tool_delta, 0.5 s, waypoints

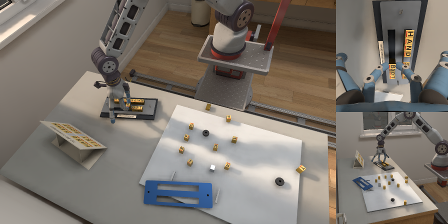R -260 697 545, -1 100 1, 12 0 99, 126, tips 18 -98 131, 18 104 128, -18 15 149, -18 -14 149. Camera 758, -7 82 57, 100 8 0

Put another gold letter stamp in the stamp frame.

R499500505501498500500t500499500i500500501m500489496r500511496
